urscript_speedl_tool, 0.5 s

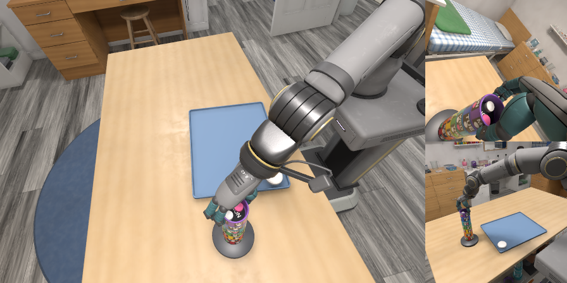R 13 397 130, 0 100 0, -88 0 -48, 49, tips 12 6 104, 21 67 105, 5 67 105. Base. Camera 606, -5 81 59, 100 6 0

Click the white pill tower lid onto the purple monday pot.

speedl(in_tool([-0.040, -0.102, -0.068, 0.00, 0.00, -0.10]), a=5)
rq_move(46)
set_thumb([0.001, -0.015, -0.001])
set_index([-0.001, 0.021, 0.000])
set_middle([0.000, 0.021, 0.000])
set_base([0.000, 0.000, 0.000])
